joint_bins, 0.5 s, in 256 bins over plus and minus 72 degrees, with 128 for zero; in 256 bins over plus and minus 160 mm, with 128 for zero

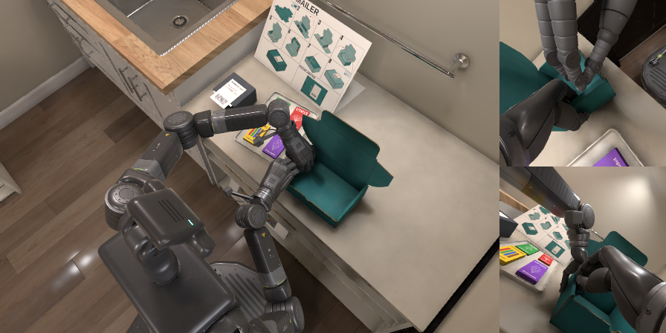R joints 28 0 -57 114 -37 -67 46, 475 108 892, 67 19 -72, 70 20 69, 0, tips 15 44 123, 22 54 126, 4 49 124, -13 51 122, -28 53 109. L joints 70 32 -65 77 95 -74 -54, 532 109 809, 0 3 -100, 1 100 3, 3, tips 14 -39 123, 16 -57 125, 4 -56 123, -12 -56 120, -27 -56 109. Torso joints 227. Base. Camera 100 -290 1979, 24 39 -89, 74 -66 -9

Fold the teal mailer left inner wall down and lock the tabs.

124 131 127 123 124 137 134 0 128 128 128 128 127 128 128 128 128 128 128 128 128 128 128 128 128 128 128 128 128 128 0 127 128 129 128 128 128 128 128 128 128 128 128 128 129 128 128 128 128 128
